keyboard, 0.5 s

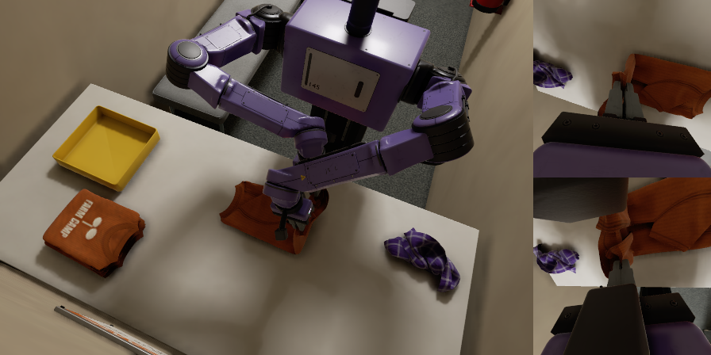R 158 910 471, 18 95 -24, -87 27 41, 3. L 109 913 369, 28 96 -5, -87 27 42, 8. Base. Camera 1093, 2 87 49, 100 -2 0

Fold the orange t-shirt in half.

R> d32 r1 s7 q5 x2 L> d43 s12 q5 x1 B -1 0 -5.3
